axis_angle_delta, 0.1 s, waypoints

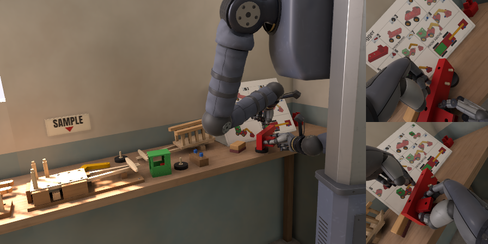R 402 27 51, 61 75 -26, 77 -64 -3, 24, tips 15 27 124, 24 65 125, 6 65 125, -10 43 56, -22 42 51. L 463 21 96, 18 0 -98, -98 -2 -18, 0, tips 21 -44 80, 16 -57 127, 6 -43 75, -10 -41 66, -22 -39 60. Base. Camera -732 455 443, 97 -6 -24, -8 -99 -7

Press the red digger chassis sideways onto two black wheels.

right position: 0.0 0.0 -0.2; rotation: 0.33 0.94 -0.06 0.7; gripper: 0.9; thumb: 0.4 3.5 -1.5; index: -0.3 -1.9 -0.7; middle: -0.1 -1.9 -0.8; ring: 0.0 0.0 0.0; little: 0.0 0.0 0.0
left position: -0.6 0.7 0.2; rotation: 0.41 0.91 -0.11 0.7; thumb: 0.1 0.0 0.1; index: -0.1 -0.3 0.0; middle: 0.0 0.0 0.0; ring: 0.0 0.0 0.0; little: 0.0 0.0 0.0
base: 0.0 0.0 0.0
